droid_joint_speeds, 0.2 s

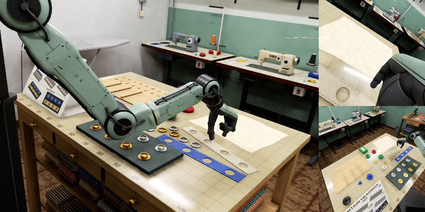R joints -40 30 80 3 -74 -4, 586 470 60, -1 0 -100, 71 71 0, 30, tips 19 22 148, 20 90 150, 8 52 90, -13 48 80. Torso joints 704. Base. Camera 540 -622 595, -18 91 -37, 97 22 7

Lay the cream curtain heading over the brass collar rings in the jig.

[-0.02, -0.10, -0.16, -0.04, 0.26, -0.01, 0.74, 0.000, 0.000, 0.000, 0.000, 0.000, 0.000, 0.000, 0.000, 0.000, 0.000, 0.000, 0.000, 0.000, 0.000, 0.000, 0.00]
